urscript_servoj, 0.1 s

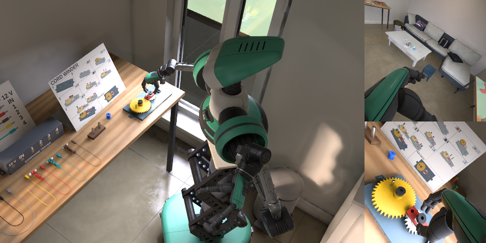R joints -47 32 42 108 47 -44 4, 246 -572 76, 0 -3 -100, 91 -41 1, 30, tips 15 25 124, 23 69 125, 7 69 125, -10 40 65, -21 40 58. L joints -27 54 102 144 66 -115 107, 221 502 569, 85 -1 -53, 8 -98 15, 96, tips 15 12 123, 21 -106 124, 4 -106 125, -13 -107 122, -28 -104 102. Torso joints 342. Base. Camera 497 1119 1613, -18 -67 -72, -98 18 8
servoj([-0.8288, 0.5639, 0.7397, 1.8911, 0.8251, -0.7749, 0.0632]) # right
rq_move(176) # right
set_thumb([0.015, 0.025, 0.124]) # right
set_index([0.023, 0.069, 0.125]) # right
set_middle([0.007, 0.069, 0.125]) # right
set_ring([-0.010, 0.040, 0.065]) # right
set_little([-0.021, 0.040, 0.058]) # right
servoj([-0.4697, 0.9346, 1.7852, 2.5132, 1.1539, -2.0010, 1.8749]) # left
rq_move(0) # left
set_thumb([0.015, 0.012, 0.123]) # left
set_index([0.021, -0.106, 0.124]) # left
set_middle([0.004, -0.106, 0.125]) # left
set_ring([-0.013, -0.107, 0.122]) # left
set_little([-0.028, -0.104, 0.102]) # left
set_torso([0.342])
set_base([0.000, 0.000, 0.0000])

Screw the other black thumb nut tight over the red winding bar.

servoj([-0.9254, 0.7240, 0.7594, 1.7365, 1.4031, -0.7183, -0.6140]) # right
set_thumb([0.015, 0.024, 0.124]) # right
set_index([0.024, 0.070, 0.125]) # right
set_middle([0.007, 0.070, 0.125]) # right
servoj([-0.4707, 0.9318, 1.7829, 2.5142, 1.1515, -1.9988, 1.8743]) # left
set_base([0.000, 0.000, -0.0002])
